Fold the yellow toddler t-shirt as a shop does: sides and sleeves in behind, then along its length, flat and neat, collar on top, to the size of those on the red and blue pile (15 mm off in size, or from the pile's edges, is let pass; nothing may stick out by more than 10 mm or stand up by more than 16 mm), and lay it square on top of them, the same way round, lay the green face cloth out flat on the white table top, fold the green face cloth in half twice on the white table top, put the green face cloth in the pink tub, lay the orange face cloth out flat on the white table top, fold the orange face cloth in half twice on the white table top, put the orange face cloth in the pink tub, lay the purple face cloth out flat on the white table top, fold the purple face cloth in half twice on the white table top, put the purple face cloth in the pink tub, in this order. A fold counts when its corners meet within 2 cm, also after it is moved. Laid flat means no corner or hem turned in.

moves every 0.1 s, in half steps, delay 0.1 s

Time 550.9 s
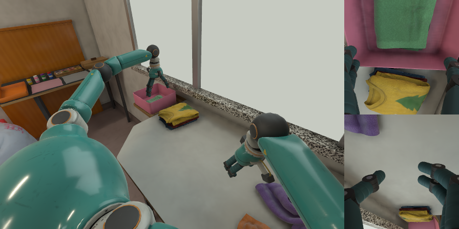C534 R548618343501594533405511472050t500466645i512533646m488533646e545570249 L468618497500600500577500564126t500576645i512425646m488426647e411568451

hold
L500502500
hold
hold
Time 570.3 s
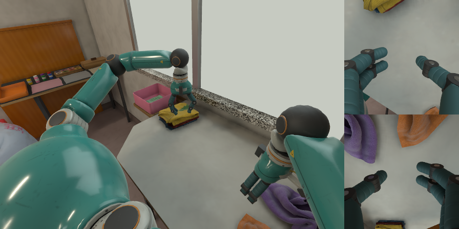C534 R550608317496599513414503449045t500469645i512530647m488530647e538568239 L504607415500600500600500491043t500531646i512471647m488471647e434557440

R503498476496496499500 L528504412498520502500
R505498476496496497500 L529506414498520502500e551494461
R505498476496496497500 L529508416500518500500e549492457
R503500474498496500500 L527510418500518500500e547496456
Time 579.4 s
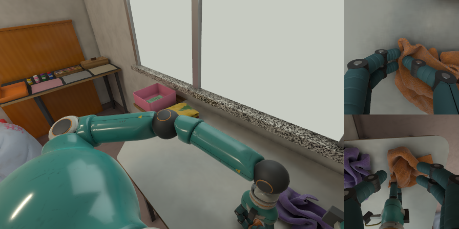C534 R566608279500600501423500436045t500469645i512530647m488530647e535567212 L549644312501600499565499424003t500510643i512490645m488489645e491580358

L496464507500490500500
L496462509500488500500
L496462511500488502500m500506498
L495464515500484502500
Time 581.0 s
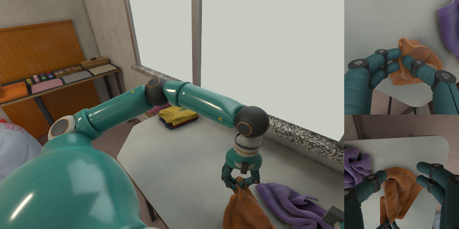C534 R566608279500600501423500436045t500469645i512530647m488530647e535567212 L541620331500600500597499474002t500509643i512491645m488490645e485563380

L486492530500480502500
L486494528502480500500
L487496526502482500500
L489496522500484500500
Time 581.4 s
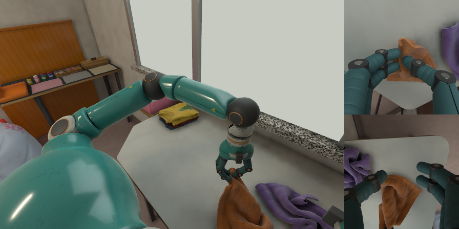C534 R566608279500600501423500436045t500469645i512530647m488530647e535567212 L538618338500600500600500490002t500509643i512491645m488490645e482561386

L490498518500488500500
L494500511500492500500
L499500504
hold
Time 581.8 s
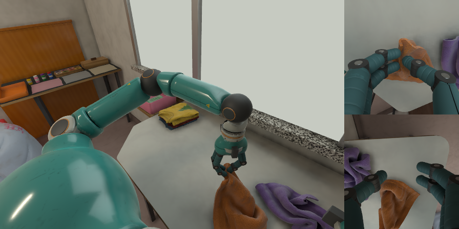C534 R566608279500600501423500436045t500469645i512530647m488530647e535567212 L536618342500600500600500500002t500509643i512491645m488490645e480560390

L500500500
hold
hold
R496502507500502500500 L496500507
R493502517500504500500 L493500515500498500500
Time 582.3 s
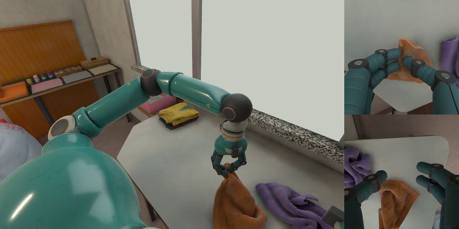C534 R566608279500600501423500436045t500469645i512530647m488530647e535567212 L536618342500600500600500500002t500509643i512491645m488490645e480560390

R489504522500504500500 L490500518
R489504522500506500500 L488500520500498500500
R489504524500506500500 L487500522500496500500
R489504526500506500500 L487502524
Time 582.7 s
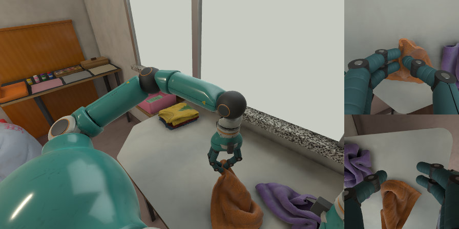C534 R564608283500600501420500439045t500469645i512530647m488530647e537567214 L534618346500600500600500502002t500509643i512491645m488490645e478559394

R486506528500508502500 L487502526500496500500e486492522
R486506530500508502500 L487500526
R486506532500508500500t500501500i500499500m500499500 L485500526500496500500
R485506534500508500500 L486502530
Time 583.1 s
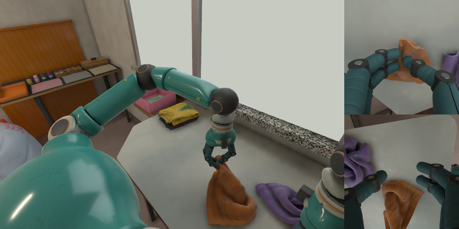C534 R561610290499600500417500444045t500469645i512530647m488530647e541567218 L531618352501600500600499504002t500509643i512491645m488490645e475558399

R483506535500508500500 L486502532500496502500
R483506535500508500500 L486504532500496502500
R483508535500508500500 L485504534500496500500
R481508535500510500500t500501500 L485504534500496500500
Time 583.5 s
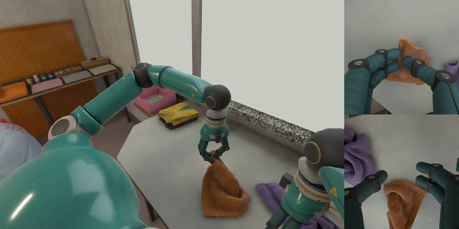C534 R557611297500600500414500449043t500469645i512530647m488530647e546567224 L527619359500600500600500507002t500509643i512491645m488490645e471558405

R480508537500510500500 L485502536
R480508537502510500500 L486502540500498500500
R480508537502510500500 L485504544
R478508538500510502500 L485504546
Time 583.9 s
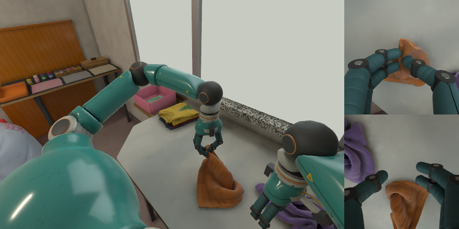C534 R553613305500600501410500456042t500470645i512530647m488530647e551568230 L524619367500600500600500509002t500509643i512491645m488490645e466559412

R478510538500508502500 L486506548
R478510538500508500500e519498538 L488506551500498500500
R478510537500508500500 L488506551
R478508537500508500500 L486506548
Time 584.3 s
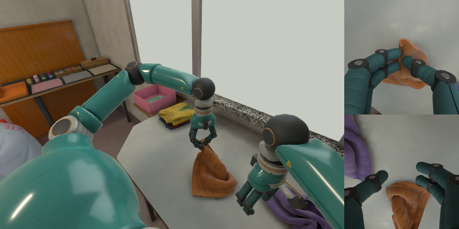C534 R548615314500600501408500462042t500470645i512530647m488530647e556569239 L521621378500600500599500510002t500509643i512491645m488490645e460560418

R478510537500508500500 L487508544
R478510537500508500500 L489508543502498500500e476500518
R478510537500508500500 L492508541e478502516
R479510535500508500500 L493508537500498500500e481504515
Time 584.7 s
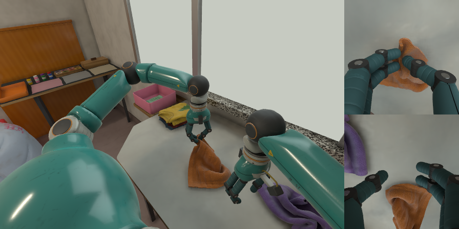C534 R543617322500600500405500468042t500470645i512530647m488530647e559569248 L518622387500600500599500511002t500509643i512491645m488490645e454561423

R481510535500508500500 L494510531
R481510533500508502500 L495510526
R479508533502508500500 L496510520
R480508531502506500500 L497510514
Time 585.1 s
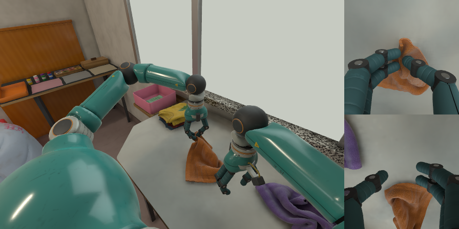C534 R538619329500600500404500474042t500470645i512530647m488530647e562570257 L516624394500600500599500511002t500509643i512491645m488490645e450563426

R482510529500506500500 L498512508500498500500
R482510527500506500500 L500514502
R482508527500506500500e502494533 L500518500
R485508526500506500500 L500522500
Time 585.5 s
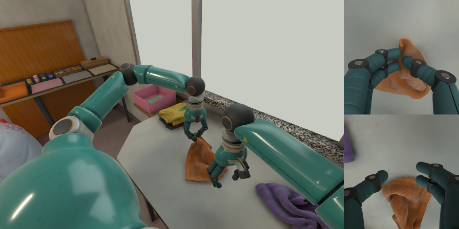C534 R534621336500600501402500478042t500470645i512530647m488530647e563571265 L516627395500600500599500512002t500509643i512491645m488490645e449564427

R485506524500506500500 L500526500
R486508520 L500528498
R488506518500504500500 L501524496
R489506516500504500500 L501520496
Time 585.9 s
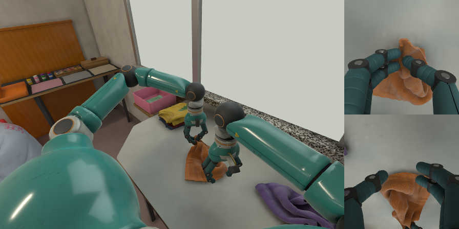C534 R531623340500600500402500482042t500470645i512530647m488530647e563571272 L516633395500600500599500512002t500509643i512491645m488490645e450566428

L500512498
L500504500
L500500500
R500500500
R497500504
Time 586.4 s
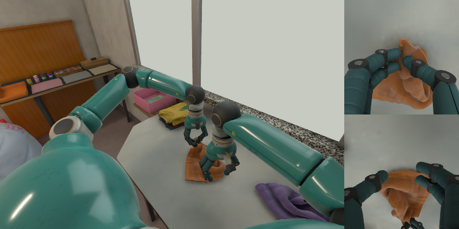C534 R530623342500600500401500483042t500470645i512530647m488530647e563571275 L516635395500600500599500512002t500509643i512491645m488490645e451568428

R487500512500504500500
R474502519500508500500
R464504527500510500500
R459506531500510502500
